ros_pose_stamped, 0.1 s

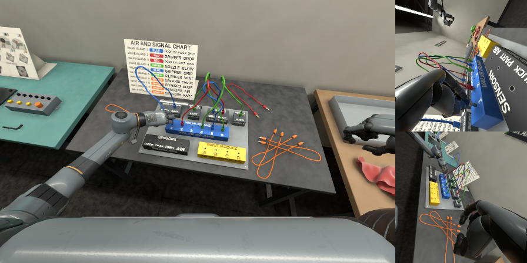R 333 -469 310, 1 -1 -100, 77 64 0, 10, tips 17 28 107, 26 65 109, 6 44 75, -13 40 67. L 577 137 99, 55 -35 -76, 4 92 -40, 3, tips 11 -37 123, 24 -54 125, 6 -59 126, -13 -49 121. Base. Head 0 57. Camera 119 0 715, 54 0 -84, 0 -100 0
right_pose: {position: {x: 0.3330, y: -0.4691, z: 0.3104}, orientation: {x: 0.424, y: 0.906, z: -0.003, w: 0.008}}
right_gripper: {position: 0.0096}
right_thumb: {thumb_x: 0.0173, thumb_y: 0.0282, thumb_z: 0.1075}
right_index: {index_x: 0.0256, index_y: 0.0647, index_z: 0.1087}
right_middle: {middle_x: 0.0056, middle_y: 0.0441, middle_z: 0.0750}
right_ring: {ring_x: -0.0131, ring_y: 0.0405, ring_z: 0.0666}
left_pose: {position: {x: 0.5773, y: 0.1369, z: 0.0991}, orientation: {x: -0.041, y: 0.936, z: -0.202, w: 0.284}}
left_gripper: {position: 0.0026}
left_thumb: {thumb_x: 0.0112, thumb_y: -0.0373, thumb_z: 0.1225}
left_index: {index_x: 0.0241, index_y: -0.0540, index_z: 0.1249}
left_middle: {middle_x: 0.0056, middle_y: -0.0589, middle_z: 0.1260}
left_ring: {ring_x: -0.0127, ring_y: -0.0486, ring_z: 0.1210}
base: {forward: 0.0000, left: 0.0000, turn_left: 0.000}
head: {pan: -0.001, tilt: 0.999}

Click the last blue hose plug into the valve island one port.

right_pose: {position: {x: 0.3339, y: -0.4690, z: 0.3103}, orientation: {x: 0.424, y: 0.906, z: -0.003, w: 0.007}}
right_gripper: {position: 0.0097}
right_thumb: {thumb_x: 0.0173, thumb_y: 0.0277, thumb_z: 0.1078}
right_index: {index_x: 0.0254, index_y: 0.0646, index_z: 0.1086}
right_middle: {middle_x: 0.0056, middle_y: 0.0440, middle_z: 0.0744}
right_ring: {ring_x: -0.0132, ring_y: 0.0398, ring_z: 0.0672}
left_pose: {position: {x: 0.5802, y: 0.1339, z: 0.0960}, orientation: {x: -0.042, y: 0.937, z: -0.201, w: 0.283}}
left_gripper: {position: 0.0000}
left_thumb: {thumb_x: 0.0218, thumb_y: -0.0741, thumb_z: 0.1037}
left_index: {index_x: 0.0222, index_y: -0.0313, index_z: 0.1134}
left_middle: {middle_x: 0.0056, middle_y: -0.0425, middle_z: 0.1179}
left_ring: {ring_x: -0.0127, ring_y: -0.0472, ring_z: 0.1204}
base: {forward: 0.0001, left: 0.0000, turn_left: 0.000}
